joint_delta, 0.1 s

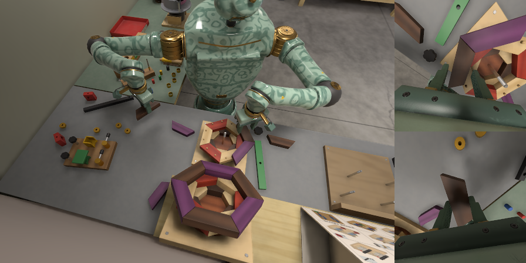R joints 111 93 -82 139 145 -125 -39, 330 -371 121, 0 -1 -100, -77 -64 1, 36. L joints 101 21 -74 106 141 -133 -31, 461 53 127, -1 1 -100, 26 -96 -1, 49. Torso joints 212. Base. Camera 852 -160 790, -50 2 -87, 4 100 -1

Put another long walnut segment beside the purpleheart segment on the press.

R506356517454532489695490 L547541496528552505556500 B500500500
